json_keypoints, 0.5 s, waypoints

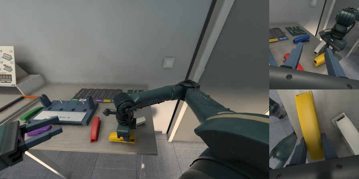R 334 -128 917, 1 -1 -100, 82 -57 1, 30. L 390 92 1082, 25 -95 -17, -97 -25 1, 48. Base. Camera 107 -44 1341, 72 -41 -55, -49 -87 0
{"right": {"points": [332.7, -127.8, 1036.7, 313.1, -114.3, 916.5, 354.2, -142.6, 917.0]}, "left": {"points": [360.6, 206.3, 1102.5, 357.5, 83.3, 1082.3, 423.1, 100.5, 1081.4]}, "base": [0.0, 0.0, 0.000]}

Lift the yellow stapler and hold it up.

{"right": {"points": [362.1, -123.2, 1126.1, 356.0, -105.7, 1006.1, 368.8, -141.1, 1006.2]}, "left": {"points": [360.3, 206.4, 1102.6, 357.2, 83.4, 1082.5, 422.9, 100.6, 1081.6]}}
